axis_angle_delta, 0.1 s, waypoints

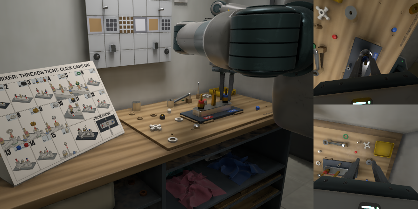R 758 -327 209, 0 0 -100, 5 -100 0, 49. L 593 -237 77, 0 0 -100, -85 -53 0, 24. Base. Camera -225 639 398, 81 -50 -29, -53 -85 0

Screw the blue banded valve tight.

right position: 0.0 0.0 0.0
left position: 0.0 0.0 0.0; rotation: 0.13 0.08 0.99 0.7; gripper: 3.6
base: 0.0 0.0 0.0
